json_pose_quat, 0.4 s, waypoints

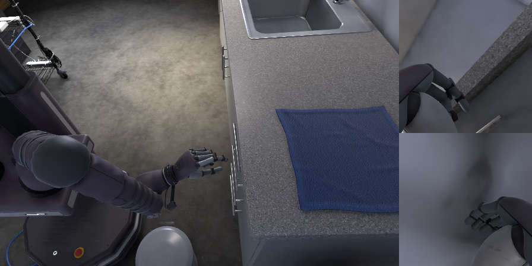R 376 -57 1156, 29 95 -9, 86 -30 -41, 114, tips 15 -24 137, 21 109 141, 4 109 141, -13 110 136, -28 111 118. L 76 756 811, -26 92 -30, 4 -30 -95, 23, tips 15 -14 140, 15 -70 140, 7 -35 80, -9 -32 71, -22 -31 62. Camera 465 734 1489, -61 -6 -79, 0 100 -7
{"right": {"position": [0.376, -0.057, 1.156], "rotation": [0.506, -0.672, -0.306, -0.446], "gripper": 0.114, "thumb": [0.015, -0.024, 0.137], "index": [0.021, 0.109, 0.141], "middle": [0.004, 0.109, 0.141], "ring": [-0.013, 0.110, 0.136], "little": [-0.028, 0.111, 0.118]}, "left": {"position": [0.076, 0.756, 0.811], "rotation": [0.583, -0.802, -0.094, 0.093], "gripper": 0.023, "thumb": [0.015, -0.014, 0.140], "index": [0.015, -0.070, 0.140], "middle": [0.007, -0.035, 0.080], "ring": [-0.009, -0.032, 0.071], "little": [-0.022, -0.031, 0.062]}}

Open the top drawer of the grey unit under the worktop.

{"right": {"rotation": [0.507, -0.671, -0.306, -0.446]}, "left": {"position": [0.072, 0.756, 0.798], "rotation": [0.586, -0.795, -0.093, 0.126], "thumb": [0.015, -0.015, 0.140], "index": [0.015, -0.070, 0.141], "ring": [-0.009, -0.032, 0.070]}}
